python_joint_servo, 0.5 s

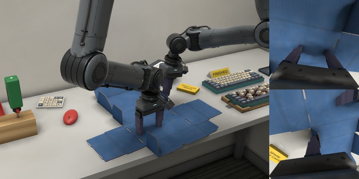R joints -22 12 -19 103 -42 -70 62, 232 -105 865, 0 18 -98, -2 98 18, 0. L joints -10 25 -65 97 -2 -70 71, 123 58 815, 0 0 -100, -2 100 0, 80. Torso joints 650. Base. Camera -700 688 1518, 73 -50 -47, -56 -83 1
right.servo_j([-0.376, 0.215, -0.328, 1.797, -0.741, -1.217, 1.086])
right.gripper.move(0.000)
left.servo_j([-0.174, 0.430, -1.137, 1.687, -0.041, -1.225, 1.239])
left.gripper.move(0.080)
torso.move(0.650)
base.move(0.000, 0.000, 0.000)

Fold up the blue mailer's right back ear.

right.servo_j([-0.288, 0.231, -0.509, 1.646, -0.543, -1.120, 1.048])
left.servo_j([-0.168, 0.421, -1.143, 1.658, -0.043, -1.207, 1.235])
